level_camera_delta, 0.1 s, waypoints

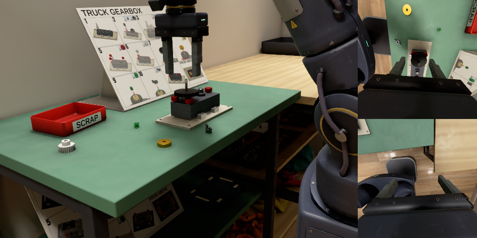R 383 46 946, 0 100 0, 62 0 78, 110. L 4 136 781, 1 100 0, -80 1 60, 64. Camera 263, -1 31 95, 100 3 0

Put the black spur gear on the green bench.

R500500500 L510520520500500501500
